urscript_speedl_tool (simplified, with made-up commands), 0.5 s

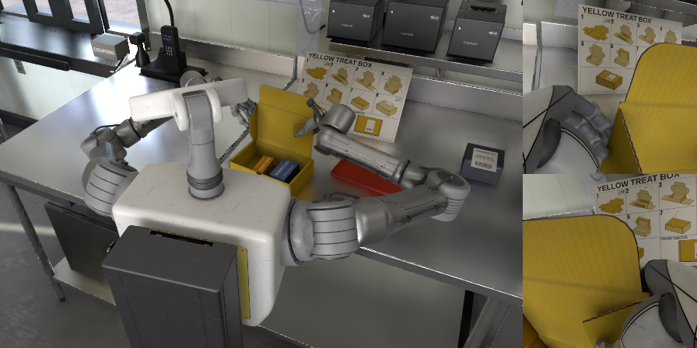R 112 806 1230, -66 70 25, 45 11 89, 18, tips 17 39 130, 24 72 133, 6 74 133, -11 75 131. L -43 803 1308, 60 71 -38, -45 -10 -89, 44, tips 13 -19 134, 25 -87 135, 6 -72 134, -11 -75 131. Base. Camera 973, -1 62 78, 100 1 0

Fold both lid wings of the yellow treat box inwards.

right: speedl(in_tool([0.008, 0.014, 0.009, 0.01, 0.02, 0.01]), a=5)
right: rq_move(255)
right: set_thumb([-0.001, 0.018, -0.005])
right: set_index([0.000, -0.021, -0.003])
right: set_middle([0.000, -0.021, -0.001])
right: set_ring([0.000, -0.007, -0.001])
left: speedl(in_tool([0.008, -0.013, 0.009, -0.02, 0.03, -0.01]), a=5)
left: rq_move(197)
left: set_thumb([0.002, -0.022, -0.009])
left: set_index([0.000, 0.019, -0.005])
left: set_middle([0.000, 0.011, -0.003])
left: set_ring([0.000, 0.007, 0.000])
set_base([0.000, 0.000, 0.000])
